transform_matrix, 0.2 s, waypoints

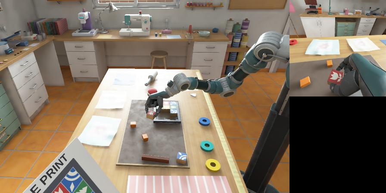R 358 -565 92, 54 5 -84, 11 -99 1, 22, tips 15 21 124, 15 71 125, 6 45 63, -10 43 56, -22 42 51. Base. Camera 1010 -97 702, -66 -52 -54, -61 79 -2
matrix: 0.835 0.112 0.539 0.358 0.098 -0.994 0.055 -0.565 0.542 0.007 -0.841 0.092; gripper: 0.022; thumb: 0.015 0.021 0.124; index: 0.015 0.071 0.125; middle: 0.006 0.045 0.063; ring: -0.010 0.043 0.056; little: -0.022 0.042 0.051
base: 0.000 0.000 0.000

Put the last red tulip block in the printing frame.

matrix: 0.801 0.283 0.527 0.322 0.238 -0.959 0.153 -0.564 0.549 0.003 -0.836 0.090; gripper: 0.007; thumb: 0.016 0.036 0.121; index: 0.017 0.057 0.122; ring: -0.010 0.042 0.056; little: -0.021 0.041 0.052
